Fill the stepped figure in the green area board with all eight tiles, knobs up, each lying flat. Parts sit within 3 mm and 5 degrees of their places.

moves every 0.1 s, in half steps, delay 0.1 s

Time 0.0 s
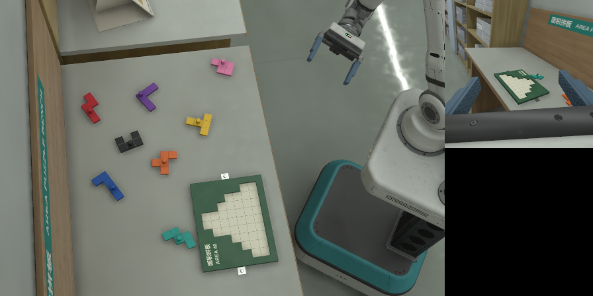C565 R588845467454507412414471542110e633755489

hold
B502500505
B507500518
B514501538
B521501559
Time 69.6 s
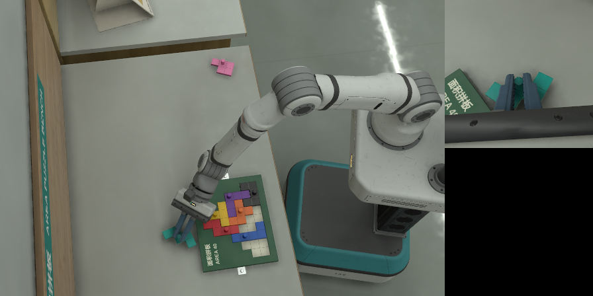C565 R487907367460559430414501550012e555793420

R525460508509524477500
R529470508512526475500
R531480511512528475500
R531486511512530475500
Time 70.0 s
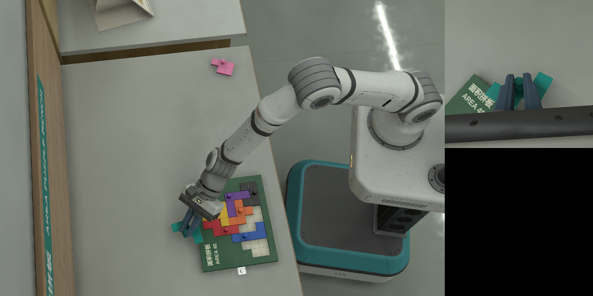C565 R493900368459570441424511564012e563781418

R529490510511532477500
R529492508511532479500
R531496511511532481500
R533498511511534483500
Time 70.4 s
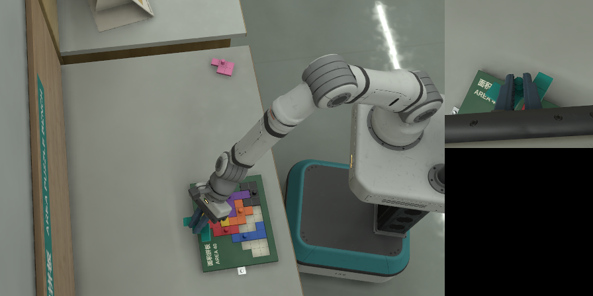C565 R499898371459580455442515580012e569774415

R533500511512536486500
R533500511512536488500
R531500511512536490500
R535502511512536490500
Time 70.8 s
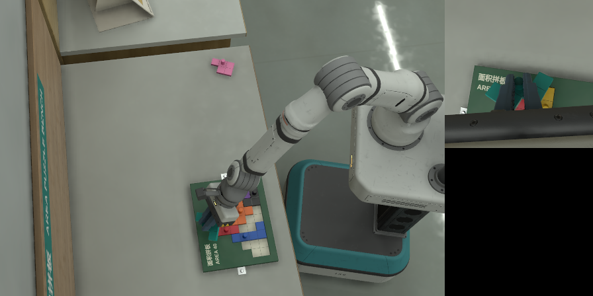C565 R505897373458587472465513593012e575770412

R535502511513536492500
R535500511513536496500
R533500511512538500500
R533500511512538502500
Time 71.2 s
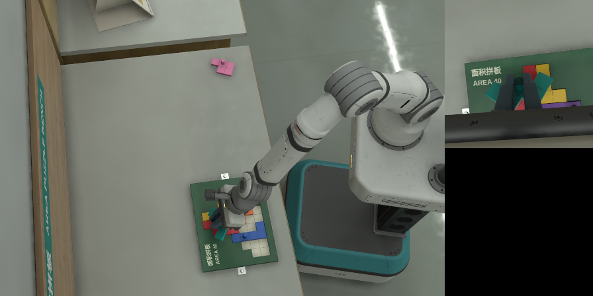C565 R512898375458590490491506599012e580767407

R533500511514538502500
R534500513514538504500
R534500513513538508500
R535500511513536510500
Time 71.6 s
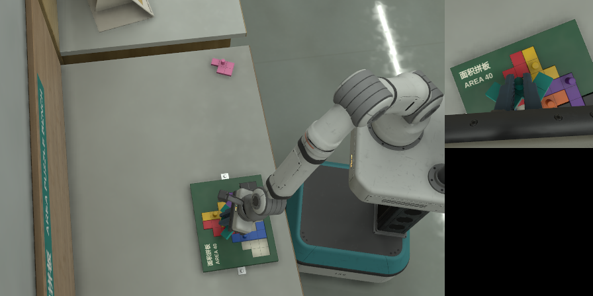C565 R518898377456589510517498598012e584767401

R535498511512534512500
R535498511512534516500
R532498513514532518500
R533500511513532520500
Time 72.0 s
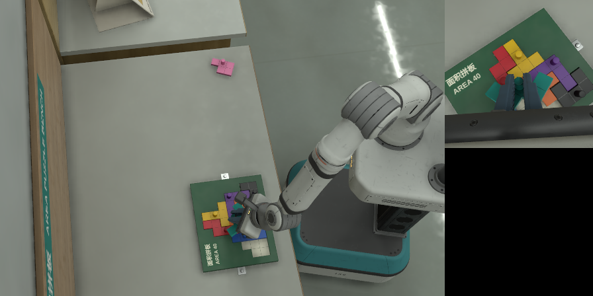C565 R525897380452583528541493591012e588768395

R533500511513530522500
R533500511513528524500
R533500511512526526500
R531502511512524526500
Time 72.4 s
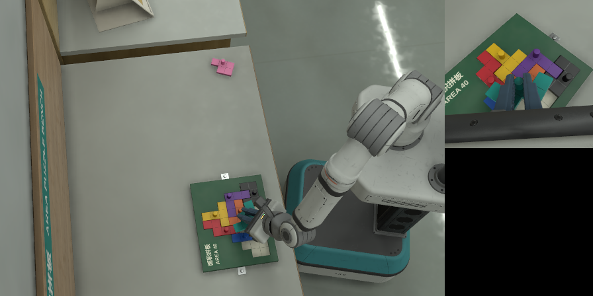C565 R532897382447572545560494580012e591772387

R527510510511520524500
R521516507507514519500
R514520504506508515500
R508518503503506508500
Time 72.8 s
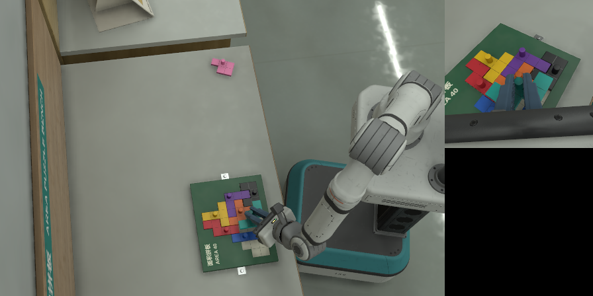C565 R537900384443560556570499571012e592778379

R504514503
hold
hold
hold
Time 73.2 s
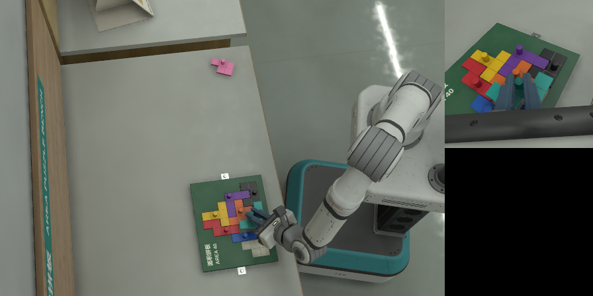C565 R538902384443558558571500570012e592782377

R502502500
R502506500
R502510498
R500512498
R500512500
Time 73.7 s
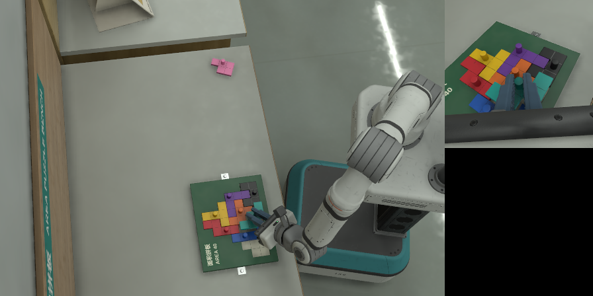C565 R538903384443558558571500570012e592782376

R500512500500500502500
R500512500
R500512500
R500512500
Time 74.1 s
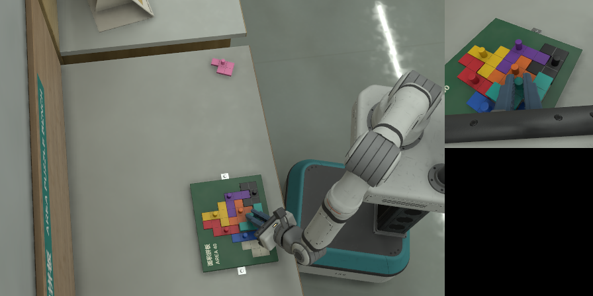C565 R538906384442558558572501570012e591785375

R500512500
R500510500
R500510500
R500512500
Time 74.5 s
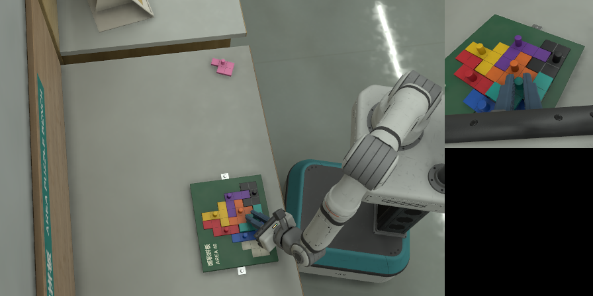C565 R538908384442558558571501570012e590787374

R500510500
hold
R502502500
hold
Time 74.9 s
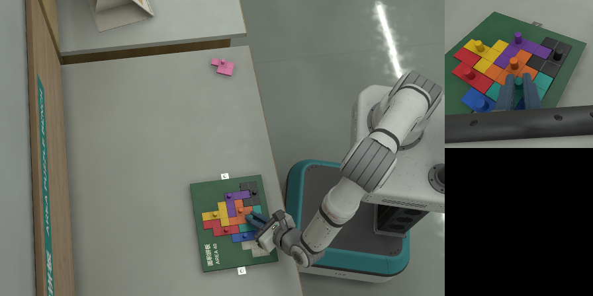C565 R538910384442557558571501570011e590788373

hold
R500500500500500500517
hold
hold
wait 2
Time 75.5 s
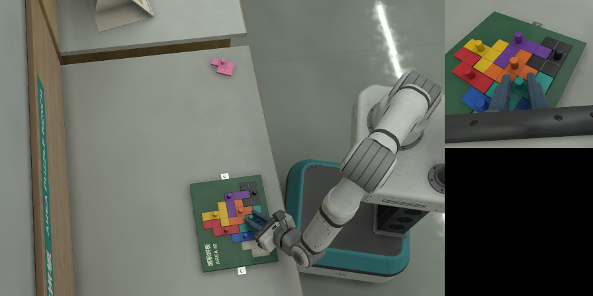C565 R538910384442557558571501570027e590788373

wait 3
R499482504
R500468514502500498500
R496458544505502497500
R491460575507504495500
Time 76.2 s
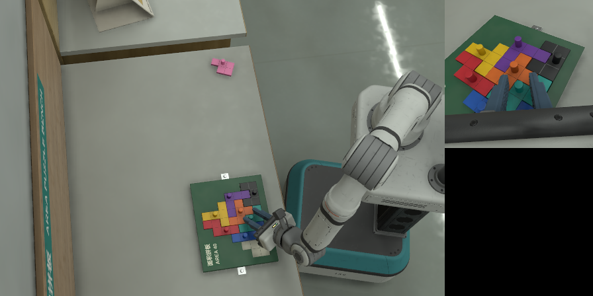C565 R538907385442557558571500570028e590785375

R487468601507506495500
R488478611507508493500
R487488615505510493500
R485492615505512493500
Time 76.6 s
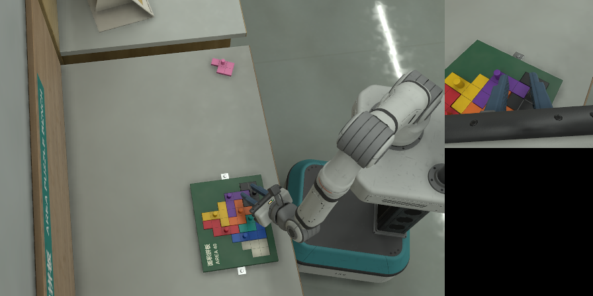C565 R536900403447557563574494567028e586778385

R485496617503512494500
R487498615503514494500
R489500616501514496500
R487500615500516498500
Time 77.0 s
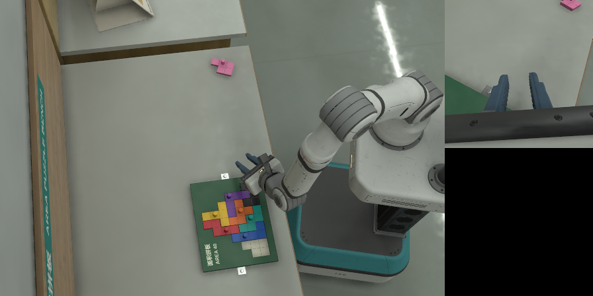C565 R533899427455558568579489561028e577775399

R487500615498516500500
R487500615498516500500
R487500615498518500500
R487498615498518502500
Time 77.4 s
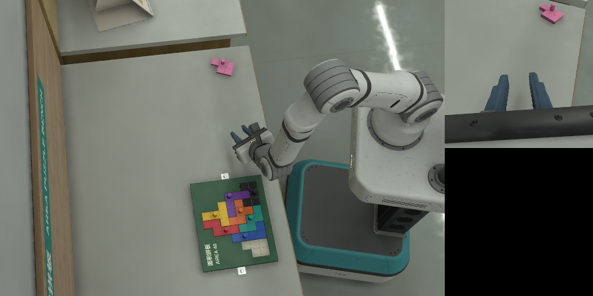C565 R530900450464559572585489552028e570774415

R486498613495518503500
R488500613497516506500
R487500615497516506500
R485500615499516508500
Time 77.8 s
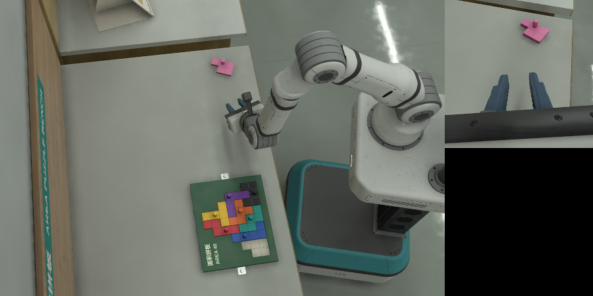C565 R527900473472560575591492541028e565774432

R486500613499514508500
R486504607499512508500
R489508591499510508500
R491514574499510506500
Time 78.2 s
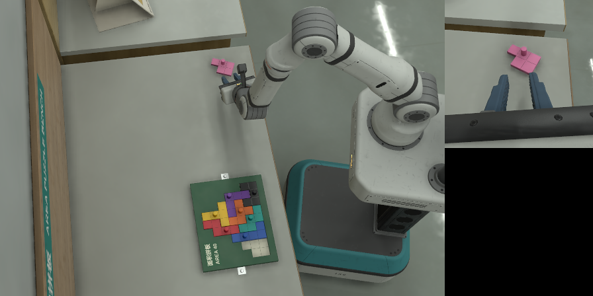C565 R524900497476560576595497532028e563776449

R495518548
R496520526502502502500
R499512510
hold
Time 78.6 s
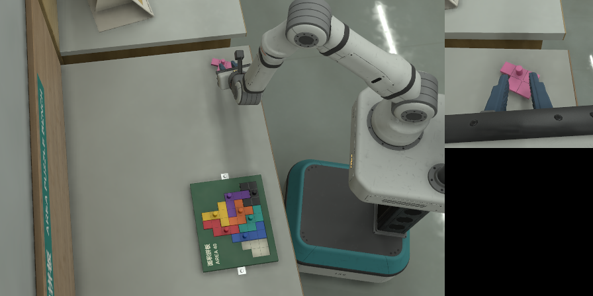C565 R523903508478560577596500527028e562779457

hold
hold
hold
R496510514
R492522527
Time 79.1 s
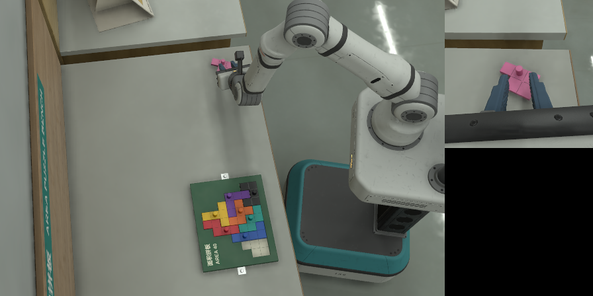C565 R522904508478559578596500527028e561780458

R491530537500502500500
R491528537500502500492
R492522529
R495516521
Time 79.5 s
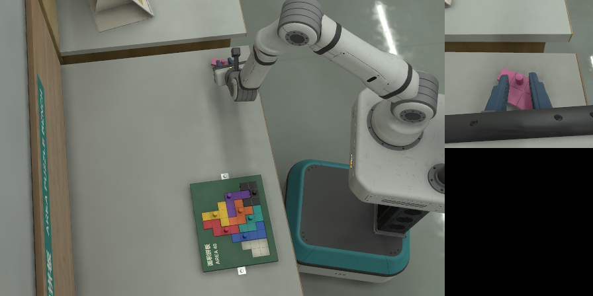C565 R520910515479559578596500527023e559785463

hold
hold
hold
R500500500500500500487
hold
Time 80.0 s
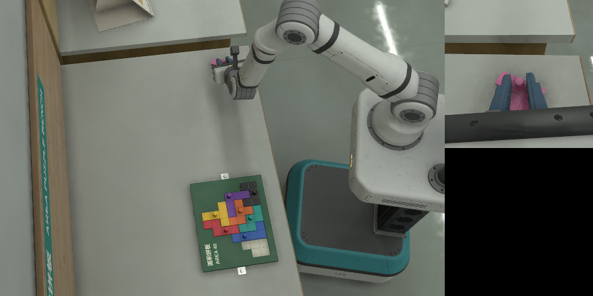C565 R520911517479559578596500527020e558787465

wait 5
R500498500500500500504
hold
hold
hold
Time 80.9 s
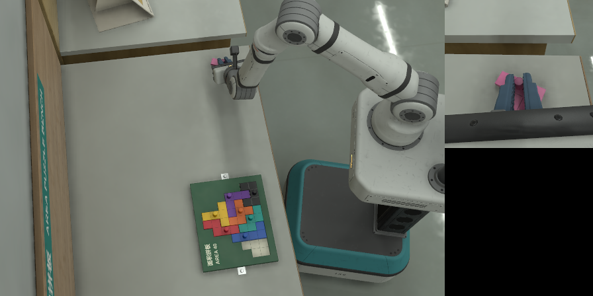C565 R520911517479559578596500527012e558787465

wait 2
R501486496
R502468488
R505452464500498500500
R509448439500494500500
R511456413500492500500
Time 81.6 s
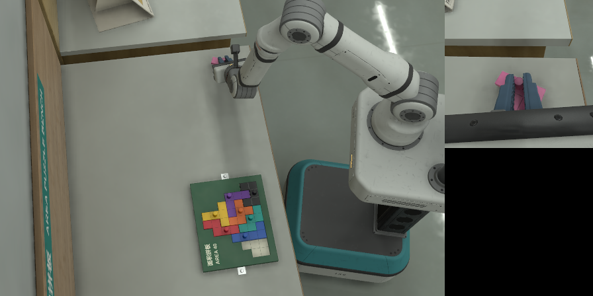C565 R520906514478559578596500527012e560783462

R515468399500492500500
R516480391500492500500
R516486389500492500500
R514490389500492500500
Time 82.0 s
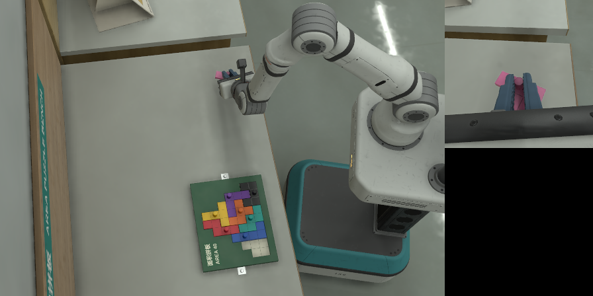C565 R523899495474559576595500533012e564775448

R514494391500492500500
R514498391500492500500
R514500389500492500500
R514500389500492500500
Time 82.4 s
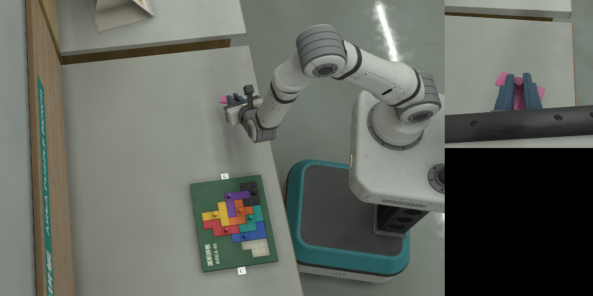C565 R526897472469559575592500538012e566773432

R516500389500492500500
R516500389500492500500
R514500389500492500500
R514500389498492500500
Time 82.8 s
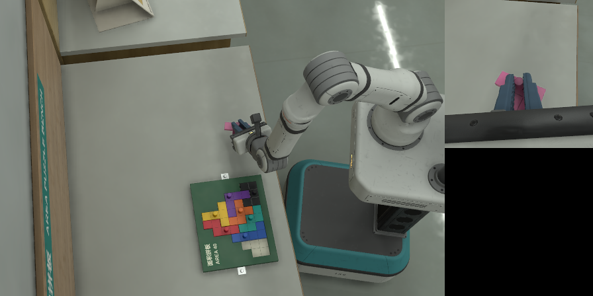C565 R529897450465558573590500543012e571773415

R514500389498492500500
R514500389500490500500
R514500389500490500500
R514500389500492500500
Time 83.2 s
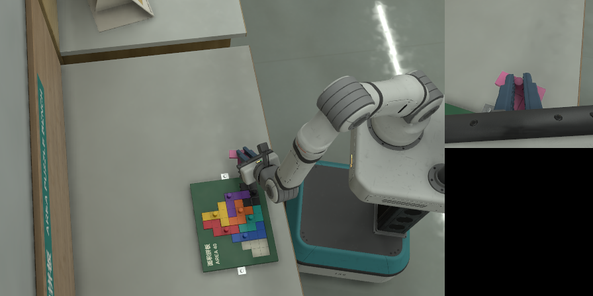C565 R532897427460559571587500549012e578774400

R514500389498492500500
R514500389498492500500
R514500389500490500500
R514500389500492500500
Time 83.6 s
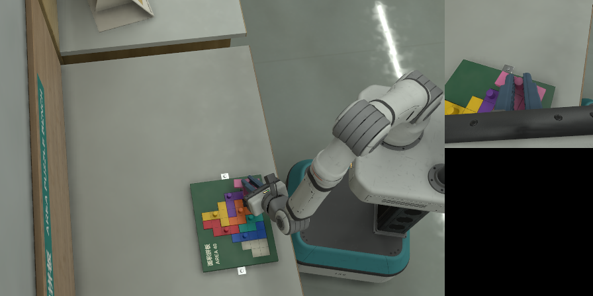C565 R536897404456559568584501554012e585776387

R514500389500492500500
R514502391498492500500
R515504397500492500500
R513510411500492500500
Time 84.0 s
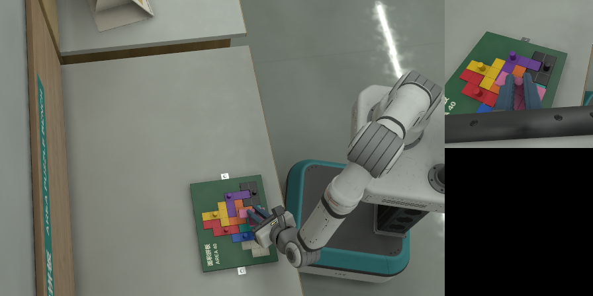C565 R539898382453559565581500559012e593780377

R508516428500494500500
R504520456
R503520476498498500500
R501512492
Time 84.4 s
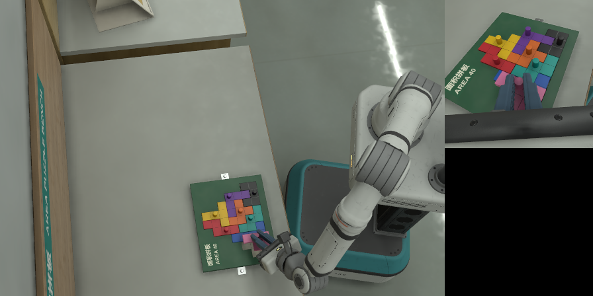C565 R541900367450559564579500562012e596786370

hold
R500500500
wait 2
R500502500
R500506500
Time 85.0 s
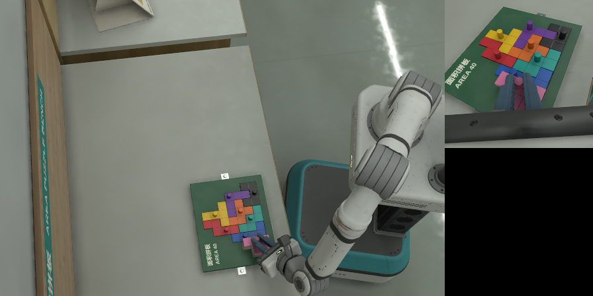C565 R541902365450559563578501562012e596788369

R498510500
R498512500
R500512500
R500512500
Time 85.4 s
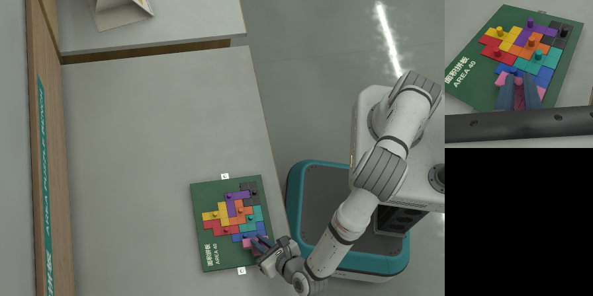C565 R541904365450559563578501562012e596789368

R500512500
R500512500
R502512502
R502512500
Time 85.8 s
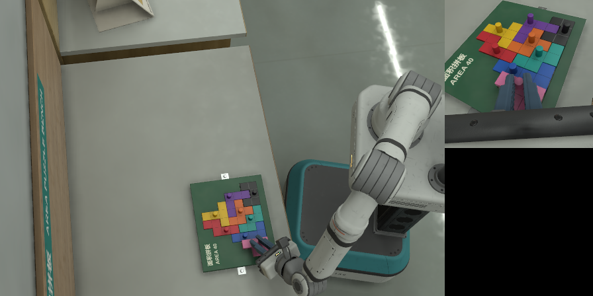C565 R541907365450559563578501562012e595791367

R500512500
R498512500
R500512500
R500508500
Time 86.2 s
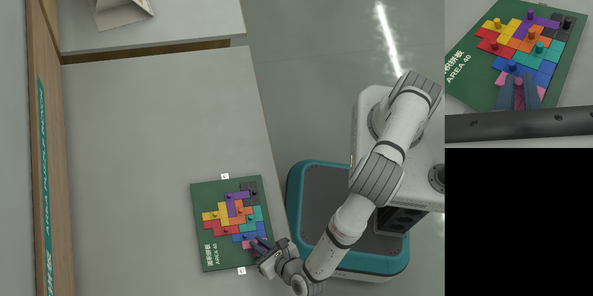C565 R541909365450559563578501562012e595793367

R500504500
R500502500
R500502500500500500500
hold
R500500500
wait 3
R500500500500500500517
hold
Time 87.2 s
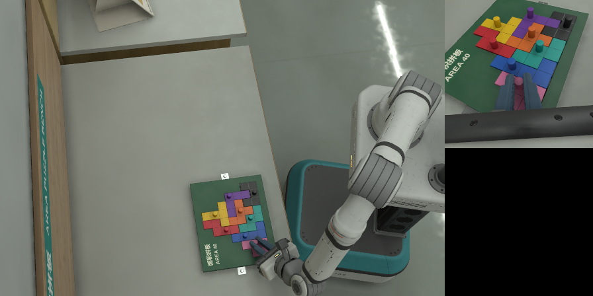C565 R541910365450559563578500562012e595794366

hold
hold
hold
hold
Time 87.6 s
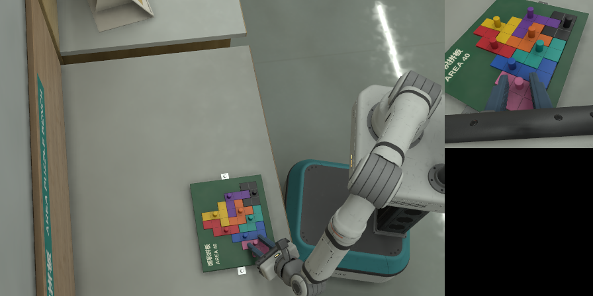C565 R541910365450559563578500562029e595794366

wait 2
R500486500
R500468500
R503440496
R507420491500500500540
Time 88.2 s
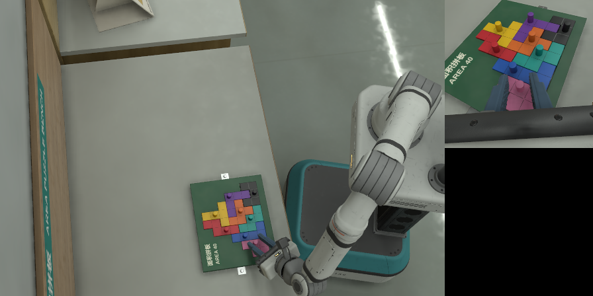C565 R541906365450559563578500562029e595792367

R517410480500500500540
R524414471500500500540
R530434462500500500540
R532458458502500500540
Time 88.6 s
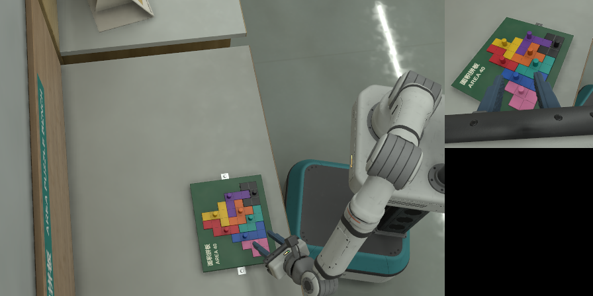C565 R545888361450560563578501562046e601780372

R528480464502500500540
R520492475500500500540
R508498489500500500540
R502500498500500500533
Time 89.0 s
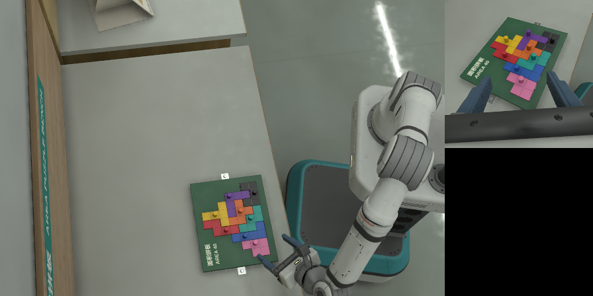C565 R550884354449559563578500563082e606778370

hold
R500500500
hold
hold
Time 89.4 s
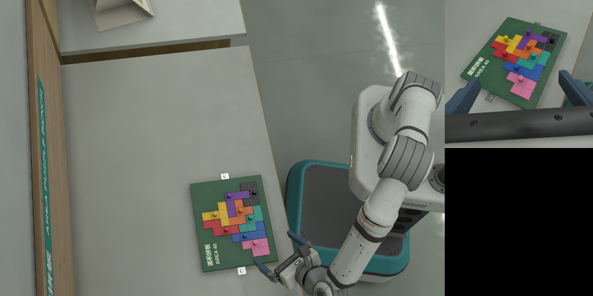C565 R550885354449559563578500563110e606778370

hold
hold
hold
hold
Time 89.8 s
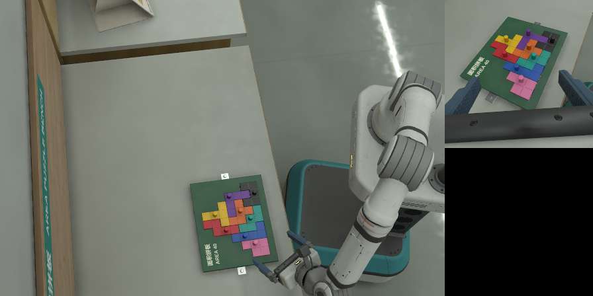C565 R550885354449559563578500563110e606778370

hold
hold
hold
hold
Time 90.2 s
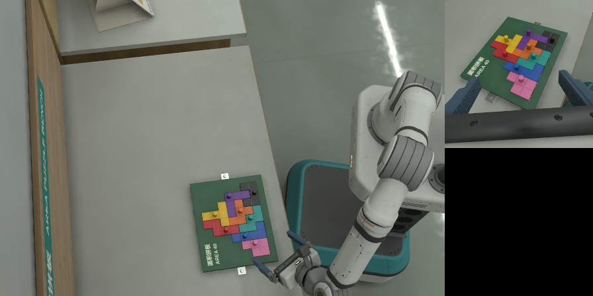C565 R550885354449559563578500563110e606778370

done
